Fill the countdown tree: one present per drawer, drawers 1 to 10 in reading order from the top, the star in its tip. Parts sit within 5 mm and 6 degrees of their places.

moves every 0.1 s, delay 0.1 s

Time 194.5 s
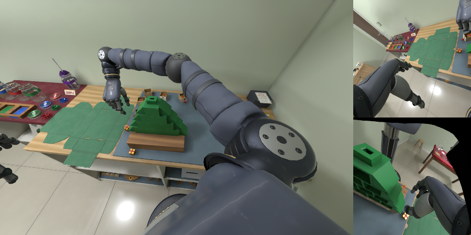C550 R439599346517599500499500400025t515519624i515574625m506544575r490540566l479539559e500549344 L397571277500600500566500425096t515512623i521394624m504394625r487393622l472396602e372532188 E458550

R501512466501466495500
R501516467501466496500e477498486
R501523468502466496500e479498485
R502528469503466496500e480501484
R502534470503466497500
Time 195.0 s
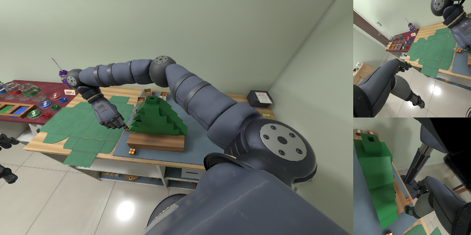C550 R439607329520597515559501420025t515519624i515574625m506544575r490540566l479539559e488549336 L397571277500600500566500425096t515512623i521394624m504394625r487393622l472396602e372532188 E458550

R502538472503466497500
R502541474503468498500
R503541477503471499500
R503533483503478499500
R502522490502485500500e495515493
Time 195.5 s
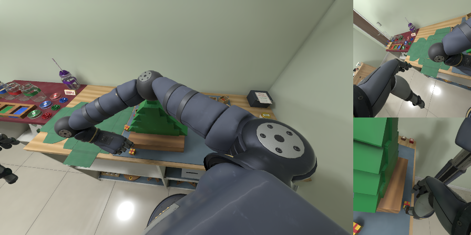C550 R440629314509594532596500473025t515519624i515574625m506544575r490540566l479539559e478558327 L397571277500600500566500425096t515512623i521394624m504394625r487393622l472396602e372532188 E458550

R501511495501493500500e500511498
R500503499500498500500
R500500500
hold
hold
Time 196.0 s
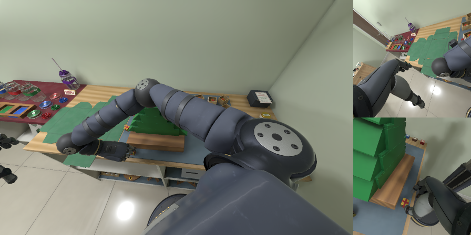C550 R440633312506594534598500482025t515519624i515574625m506544575r490540566l479539559e477560326 L397570277500600500566500425096t515512623i521394624m504394625r487393622l472396602e372532188 E458550

Re497489498
Re491476493
Re489471490
Re490473489 Le500500499
Re490475487
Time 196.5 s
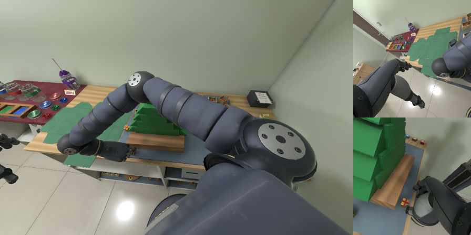C550 R440633312506594534598500482025t515519624i515574625m506544575r490540566l479539559e473550322 L397571277500600500566500425096t515512623i521394624m504394625r487393622l472396602e372532188 E458550

Re492477487
Re494485490
hold
hold
hold
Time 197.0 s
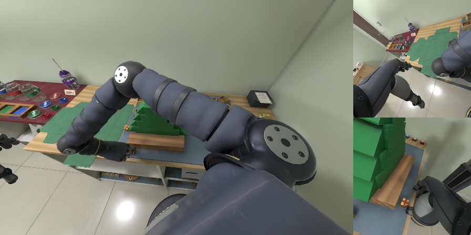C550 R440633312506594534598500482025t515519624i515574625m506544575r490540566l479539559e470543318 L397570277500600500566500425096t515512623i521394624m504394625r487393622l472396602e372531188 E458550

R500504501
R500510502500501500500e503511504
R501516503e504521507
R501520504500502500500e504525506 Le500500500
R500519503e505524505
